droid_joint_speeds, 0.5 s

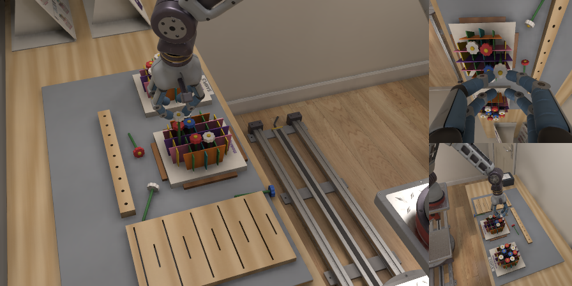R joints 39 29 102 -17 41 -27, 700 -404 159, 0 -24 -97, 100 0 0, 17, tips 19 -16 147, 18 17 146, -18 15 146, -18 -15 146. Torso joints 438. Base. Camera 862 333 777, -23 -68 -70, -95 32 0

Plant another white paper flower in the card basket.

[-0.02, 0.07, 0.02, -0.11, -0.06, 0.11, 0.89, 0.000, 0.000, 0.000, 0.000, 0.000, 0.000, 0.000, 0.000, 0.000, 0.000, 0.000, 0.000, 0.000, 0.000, 0.000, 0.000]
